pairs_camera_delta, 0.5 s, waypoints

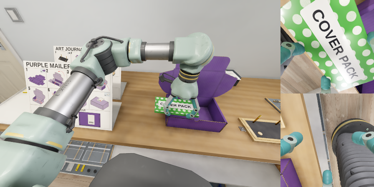R 461 179 295, 1 76 64, -70 47 -54, 85, tips 0 -51 147, 44 25 147, -44 26 146. L 153 65 461, -1 77 64, 14 -63 76, 94, tips 0 73 145, 37 -26 146, -39 -26 146. Base. Head 16 40. Camera 477, 0 -76 -64

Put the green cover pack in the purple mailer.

R: position x=+0 y=+0 z=+0 grip=+1 thumb thumb_x=+0 thumb_y=+0 thumb_z=+0 index index_x=+0 index_y=+1 index_z=+0 middle middle_x=+0 middle_y=+0 middle_z=+0 | L: position x=+105 y=-7 z=+51 rotation rx=+0.4 ry=+0.2 rz=-0.2 grip=-15 thumb thumb_x=+1 thumb_y=-28 thumb_z=+2 index index_x=-2 index_y=+18 index_z=-2 middle middle_x=-2 middle_y=+16 middle_z=-2 | base forward=+0 left=+0 turn_left=+0.0 | head pan=-0.1 tilt=+0.0
